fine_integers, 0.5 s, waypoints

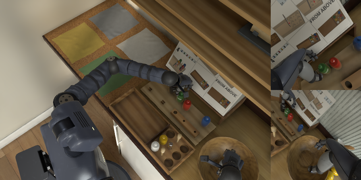R 574 -275 203, 0 0 -100, 87 50 0, 69, tips 15 5 124, 24 89 125, 6 89 126, -10 40 66, -21 39 59. L 648 147 113, 0 0 -100, -99 -16 0, 55, tips 15 -12 124, 24 -82 125, 6 -82 125, -10 -40 66, -22 -39 60. Base. Camera 113 -374 1332, 22 45 -87, 90 -44 0
57383,-27534,20288,-15713,-27184,-17,6949,1456,465,12433,2381,8904,12537,610,8923,12561,-1006,4029,6590,-2124,3900,5923,64817,14708,11308,23894,-20368,27,5451,1526,-1208,12441,2401,-8154,12533,640,-8164,12547,-1006,-3989,6571,-2158,-3911,5962,0,0,0

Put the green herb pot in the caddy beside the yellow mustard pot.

57384,-27539,20284,-15714,-27185,-14,6967,1461,454,12433,2374,8836,12534,604,8875,12563,-1012,4035,6523,-2087,3905,5937,64632,14629,6965,23894,-20366,19,5470,1540,-1271,12439,2401,-8054,12533,633,-8093,12550,-1008,-3993,6587,-2094,-3908,5913,0,0,0
